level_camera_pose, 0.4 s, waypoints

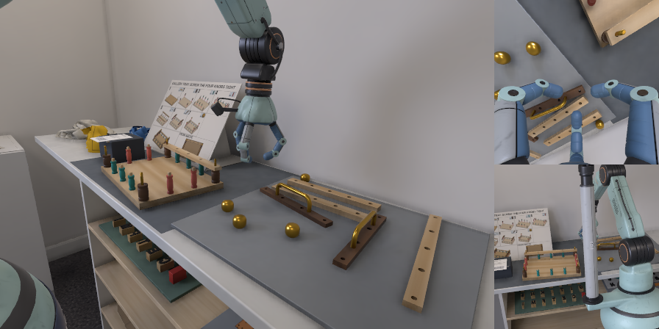R 20 186 646, -4 100 1, 38 0 92, 46, tips 0 -31 132, 27 16 133, -27 16 133. Base. Camera 284, 1 30 96, 100 -3 0
R505547412496600501538500592046t500500500i500500500m500500500 B500500500

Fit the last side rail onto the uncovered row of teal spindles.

R533550389498600501565500576046t500499500
